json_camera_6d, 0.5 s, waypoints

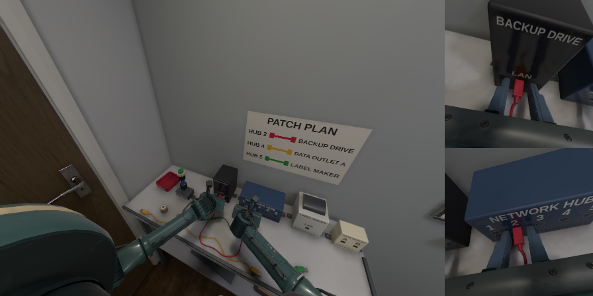R 131 287 695, 32 12 94, 91 22 -34, 27. L -15 249 752, 33 9 94, 91 23 -34, 31. Base. Camera 1436, 0 -83 -55
{"right": {"position": [0.131, 0.287, 0.695], "rotation": [0.249, -0.968, 0.037, 0.912, 0.222, -0.344], "gripper": 0.027}, "left": {"position": [-0.015, 0.249, 0.752], "rotation": [0.245, -0.970, 0.003, 0.910, 0.229, -0.345], "gripper": 0.031}, "base": [0.000, 0.000, 0.000]}

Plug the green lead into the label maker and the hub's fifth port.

{"right": {"position": [0.129, 0.279, 0.670], "rotation": [0.263, -0.964, 0.033, 0.903, 0.234, -0.361], "gripper": 0.031}, "left": {"position": [-0.025, 0.239, 0.729], "rotation": [0.221, -0.975, 0.011, 0.927, 0.207, -0.311], "gripper": 0.031}, "base": [0.000, 0.000, 0.000]}
